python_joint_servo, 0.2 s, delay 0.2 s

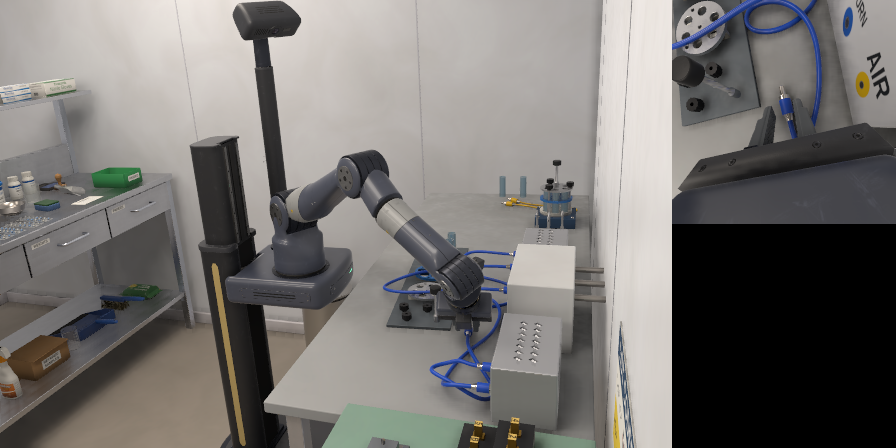R joints 35 70 43 28 93 44, 562 -228 30, -6 61 -79, 100 9 0, 28. Torso joints 509. Base. Camera 766 -1450 692, -36 88 -31, 93 35 -9
arm.servo_j([0.616, 1.224, 0.749, 0.484, 1.632, 0.774])
arm.gripper.move(0.028)
torso.move(0.509)
base.move(0.000, 0.000, 0.000)

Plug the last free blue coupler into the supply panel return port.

arm.servo_j([0.606, 1.225, 0.788, 0.487, 1.591, 0.764])
